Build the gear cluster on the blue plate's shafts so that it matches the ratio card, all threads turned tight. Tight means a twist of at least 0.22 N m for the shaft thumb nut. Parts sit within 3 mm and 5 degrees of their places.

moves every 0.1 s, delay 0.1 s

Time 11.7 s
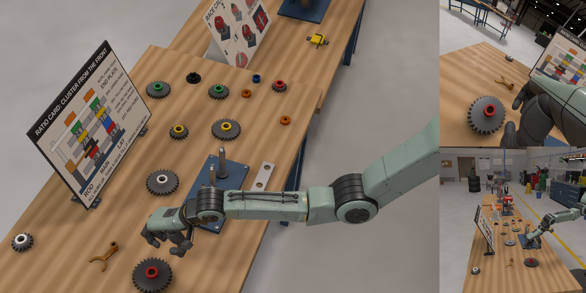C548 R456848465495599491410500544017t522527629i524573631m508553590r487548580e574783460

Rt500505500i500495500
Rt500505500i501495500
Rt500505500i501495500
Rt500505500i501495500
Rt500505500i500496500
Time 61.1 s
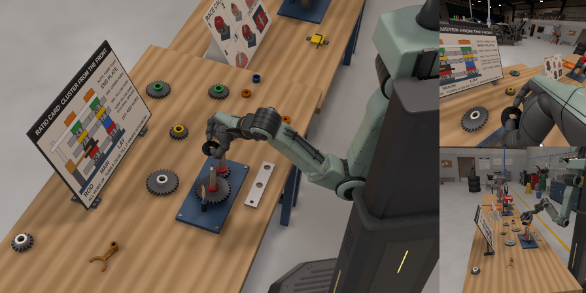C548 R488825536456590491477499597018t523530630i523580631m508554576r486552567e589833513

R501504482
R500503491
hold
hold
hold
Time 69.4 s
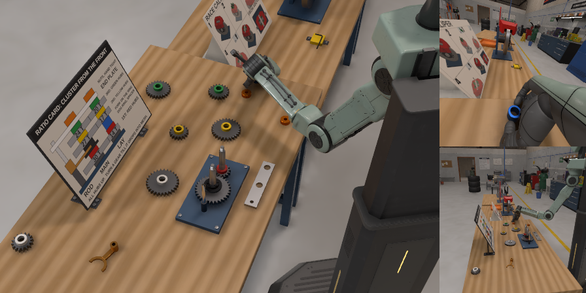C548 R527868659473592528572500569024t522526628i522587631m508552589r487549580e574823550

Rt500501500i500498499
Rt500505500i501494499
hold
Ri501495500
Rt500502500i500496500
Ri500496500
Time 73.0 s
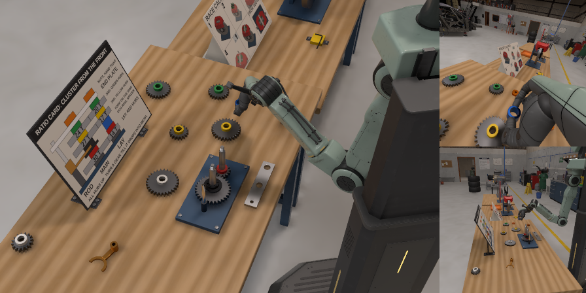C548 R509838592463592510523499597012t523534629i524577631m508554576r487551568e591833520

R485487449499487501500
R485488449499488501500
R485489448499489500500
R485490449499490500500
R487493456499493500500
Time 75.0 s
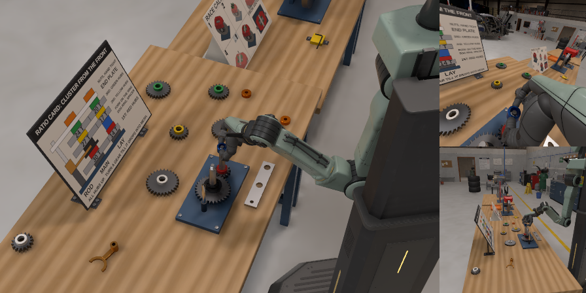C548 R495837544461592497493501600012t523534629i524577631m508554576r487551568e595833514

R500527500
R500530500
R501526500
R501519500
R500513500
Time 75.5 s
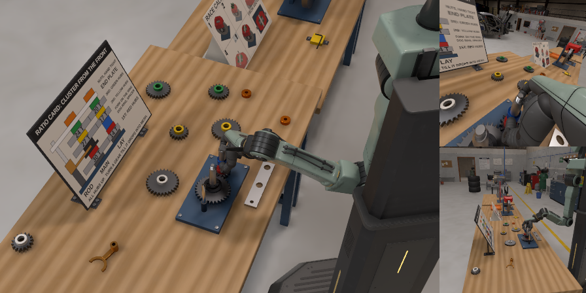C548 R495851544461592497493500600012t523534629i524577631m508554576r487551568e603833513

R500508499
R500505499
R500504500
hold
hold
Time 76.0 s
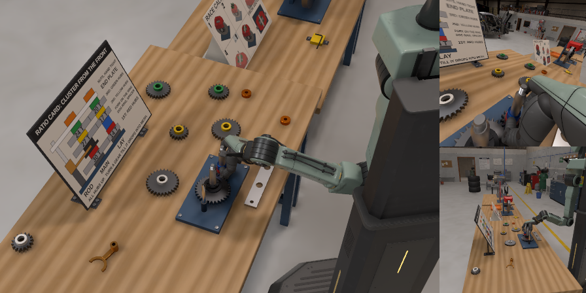C548 R495856544461592497493500600012t523534629i524577630m508554576r487551568e605833513

Rt500506498i501493497r500501500
Rt500502499i500498499
Rt500499500i500501500r500499500
Rr500499500
Rt500499500
Rt500498500i500501500
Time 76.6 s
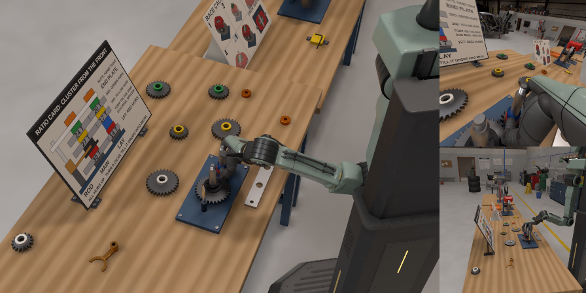C548 R495856544461592497493500600014t523533629i524579631m508554576r487551568e605833513

Rt500496501i500503500
Rt500495501i499504500
Rt500498500m500499503r500499502
Rt500500499m500499507r500499506
R500499500t500501499m500498509r500499506
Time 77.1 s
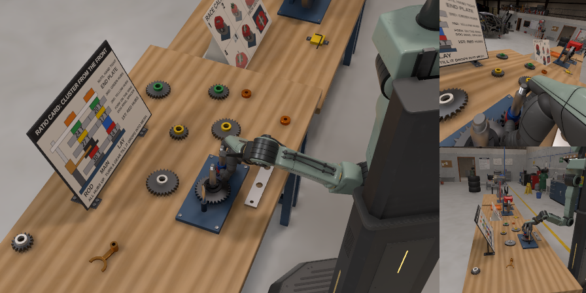C548 R495856544461592497493500600020t523528629i523583631m508553578r487550569e605833513

R500494500m500500507r500499507
R500487500m500500506r500499506
R500479500m500501504
R500470500r500500502
R499460500r500500501
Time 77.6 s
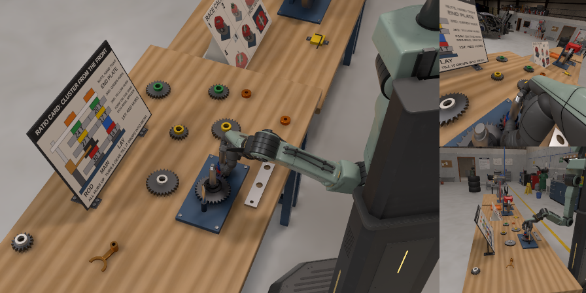C548 R496849544461592497493500600019t523529629i523583631m508552589r487548579e603833513

R499455500m500500501
R497463499500498499500
R495475497500495499500
R490484493500494499500
R485491489500492499500
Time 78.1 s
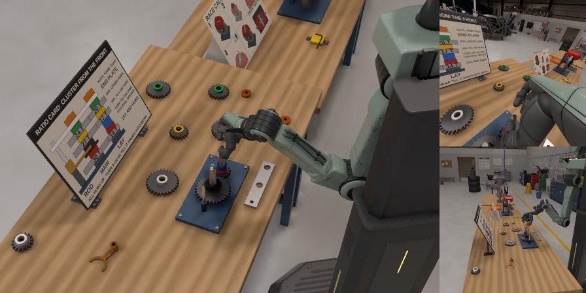C548 R494830543462592495488500599019t523529629i523583631m508552590r487548579e591833514

R475497481500486499500
R465500475501480499500
R462504473501476499500
R463508473500475499500
R466510475500474499500
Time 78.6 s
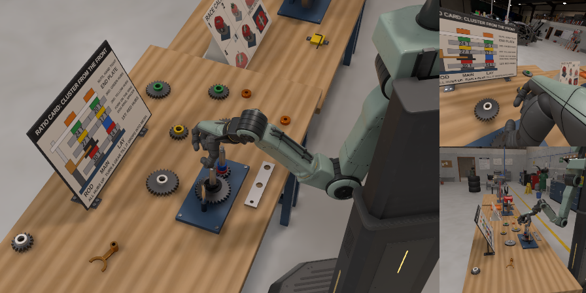C548 R478830530468594484456500590019t523529629i523583631m508552590r487548579e581831514

R468510477501474499500
R469511478501474499500
R470512478501474500500
R470512478501474500500
R470512478501474500500
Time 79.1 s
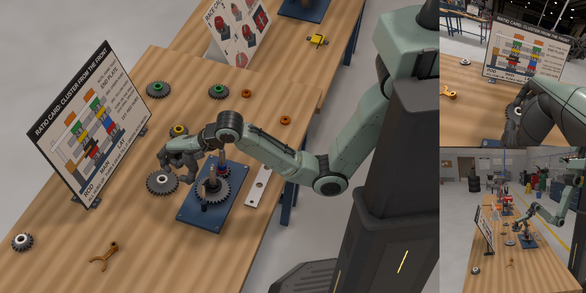C548 R461836517482595474418500557019t523529629i523583631m508552590r487548579e572829515

R470512479501474500500
R470513478501474500500
R469514477501474501500
R468515476501475501500
R468515476502476501500
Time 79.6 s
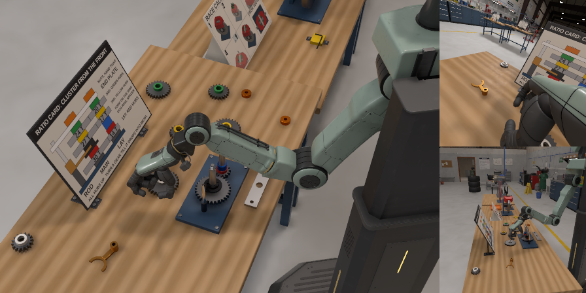C548 R444844504498596472401501510019t523529629i523583631m508552590r487548579e557823516

R469514476502477501500
R470514477501481501500
R472513479500484501500
R474513480501485501500
R475512481501489501500
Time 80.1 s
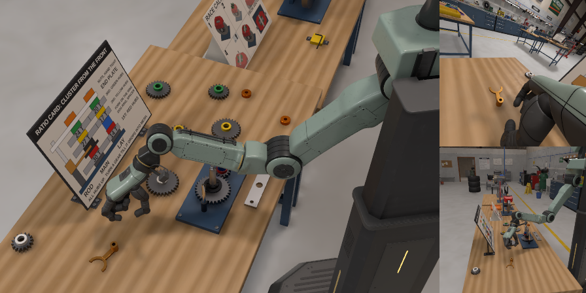C548 R428851491508597476404501472019t523529629i523583631m508553590r487548579e538811516

R477510482500493501500
R482508486500496501500
R487505491
R494503495
R499501498
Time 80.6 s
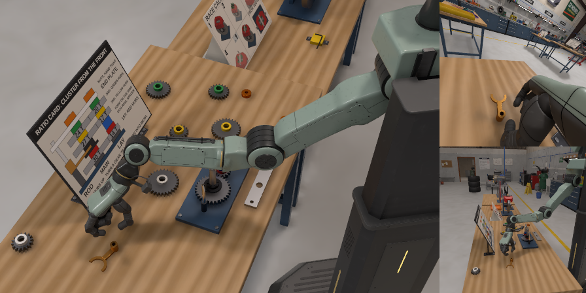C548 R418856483510597478408501462019t523529629i523583631m508553590r487548579e525798513

hold
hold
R500503499500501501500
R500506497
R501510495
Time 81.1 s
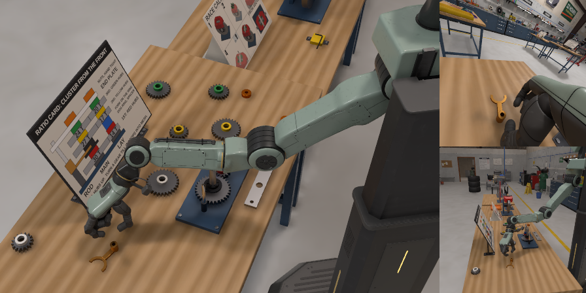C548 R418857483509597477407500463019t523529629i523583631m508553590r487548579e525798513

R501512495
R502515494
R502517492500501500500
R502515492
R501511494
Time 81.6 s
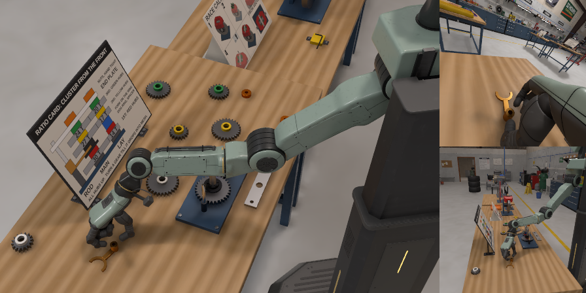C548 R419865479509597477407500463019t523529629i523583631m508553590r487548579e525799511

R501507496
R501504498
hold
hold
Rt499502500i500498500
Rt500505500i501495500
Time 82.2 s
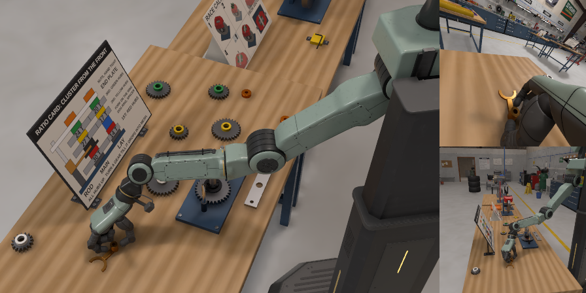C548 R419867478509597477407500464019t523529629i523583631m508553590r487548579e525798510

Rt500505500i501495500
Ri501495500
Rt500502500i501495500
R500500500i500495500
Rt500502500i500495500
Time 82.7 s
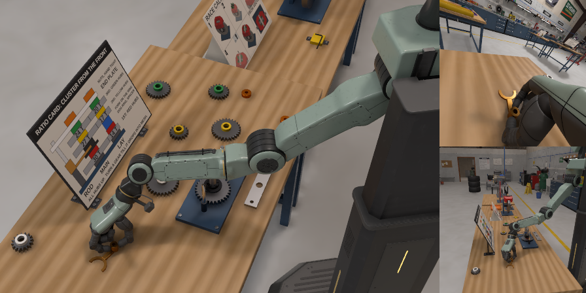C548 R419867478509597477407500464010t523535629i524575631m508552590r487548579e525798510

Rt500503500i499500500
Rt500501499i500498499m500500499
Rt500505498i501494497m500500497r500500497
Rt501508496i502490495m500499496r500500496
Rt501509496m500500496
Rt501510496i502490495m500500496r500500497
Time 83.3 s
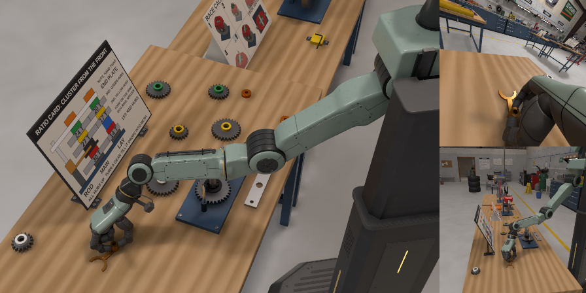C548 R419868478509597477407500464007t523536628i524572630m508552586r487548576e525798510

Rm500500496r500500497
Rm500500496r500500497
Rt500506498i501492497m500500496r500501497
Rt500504499i501495498m500500496r500501497
Rm500500497r500501497
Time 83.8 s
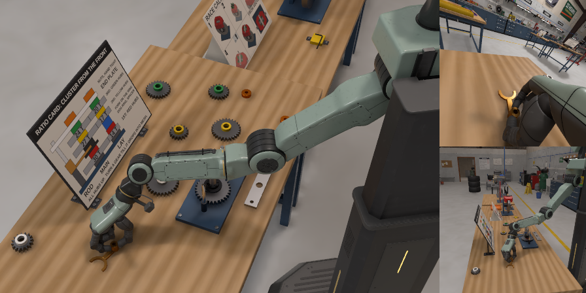C548 R419867478509597477407500464007t522537628i524573631m508552580r487549571e525798510

R500497500m500501497r500501497
R500493500
R501490501
R502490502500501500500m500501499r500502499
R502489507500503500500i501494497
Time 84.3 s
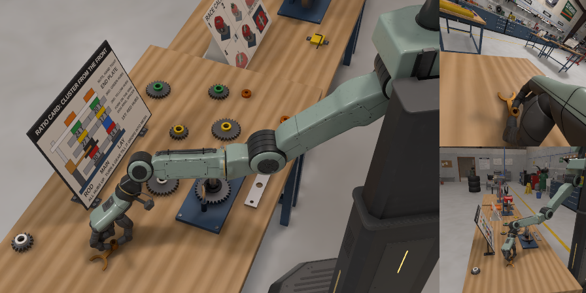C548 R419864478509597477407500464007t522537629i524573631m508553576r487550568e526799510

R503488512500505500500t501506498i501493497
R507485521500509500500t501507497i501492496
R511483530500513500500t501508497i501491496
R513481537500517500500t501510496i502489495
R514481543500521500500
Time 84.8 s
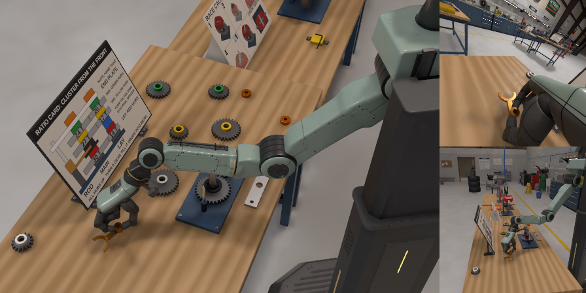C548 R422857489504597476402499481007t523537629i524572631m508554575r487552567e533807513

R515481547500524500500
R515482547500526499500
R515484545500527499500
R514485542500527500500
R514486540500527500500
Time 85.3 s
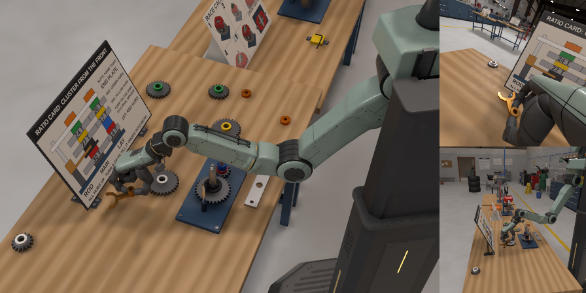C548 R430847514492597476404499529007t523537629i524572631m508554575r487552567e546817517

R513487540500527499500
R512487539500527499500
R512488537501527499500
R512489537501527499500
R512488537501527499500
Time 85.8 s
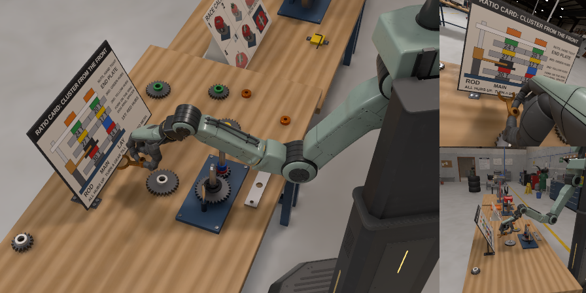C548 R437840536481597483431500573007t523537629i524572631m508554575r487552567e550819519

R512488537501527499500
R512489537500527499500
R511489536500527500500
R511489537501527499500
R512489538501527499500
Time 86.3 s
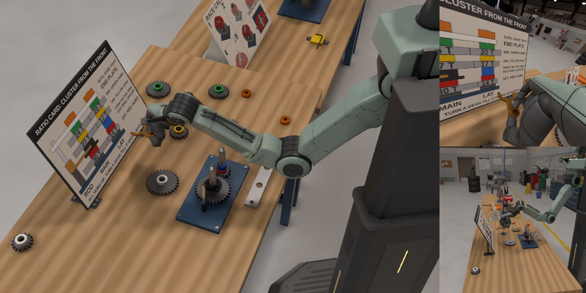C548 R443834557475597493476501597007t523537629i524572631m508554575r487552567e546817521

R512488538500527499500
R512488539500528499500
R512489541501528499500
R513489542501527499500
R513488544500527499500
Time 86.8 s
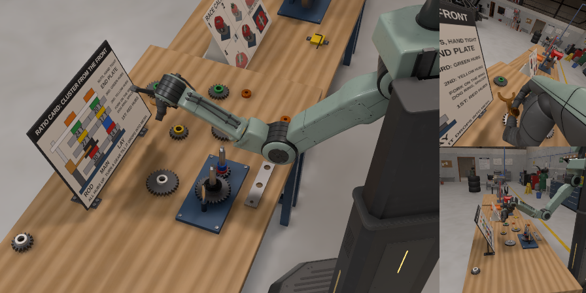C548 R449828577475597505524501597007t523537629i524572631m508554575r487552567e537809527

R514488546500526499500
R515488548500526500500
R516488549500524500500
R516488551500522499500
R515490548500517499500
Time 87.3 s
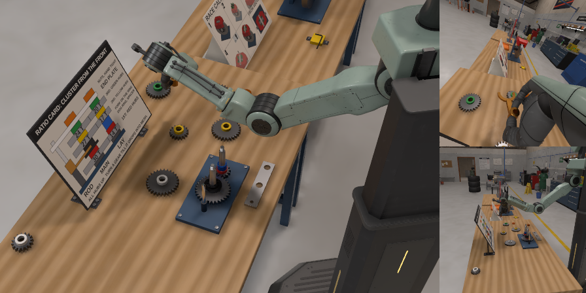C548 R459821607482597516571501571007t523537629i524572631m508554575r487552567e527795541

R513493540501510500500
R510496531501505500500
R507497522
R504499513
R501500505
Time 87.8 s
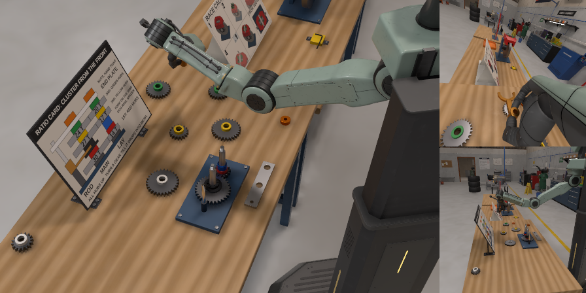C548 R464819625485597519580501560007t523537629i524572631m508554575r487552567e524785553

hold
R500499500
hold
B499500500
B494500500
B486500500
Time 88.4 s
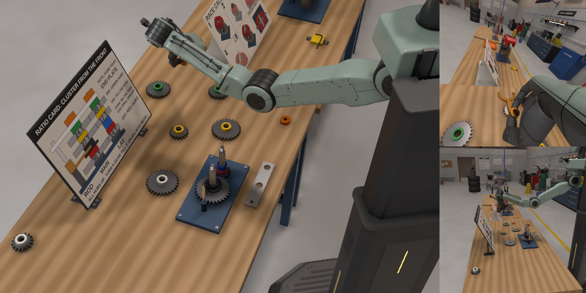C548 R464819626485597519580500560007t523537629i524572631m508554575r487552567e525784554

B479500500
B472500501
R501498498 B465500501
B459500501
B455500501
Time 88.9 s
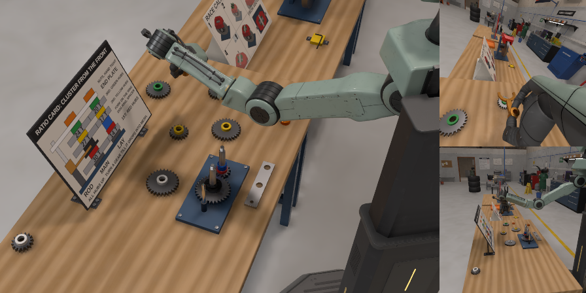C548 R467819611485597519580500560007t523537629i524572631m508554575r487552567e527784541

B450500501
B445500501
B442500501
B440500501
B438500501
